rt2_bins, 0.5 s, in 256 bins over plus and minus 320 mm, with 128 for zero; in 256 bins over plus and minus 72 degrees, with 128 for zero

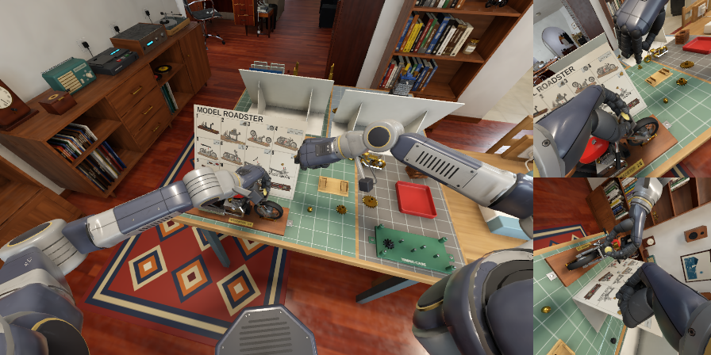R 496 -171 224, 42 5 -91, 6 99 8, 0, tips 21 44 80, 17 48 125, 6 43 74, -10 40 67, -22 39 60. L 452 -36 176, 2 -29 -96, -85 49 -17, 15, tips 14 -33 124, 24 -61 125, 6 -65 125, -10 -43 56, -22 -42 51. Base. Head -5 52. Camera 97 -19 705, 61 -5 -79, -9 -100 -1

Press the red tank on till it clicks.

0 128 128 128 128 128 128 255 128 128 128 128 128 128 128 128 128 128 128 128 128 128 128 128 128 128 128 128 128 179 128 132 128 128 125 128 128 125 128 128 128 129 128 129 129 128 128 128 128 128
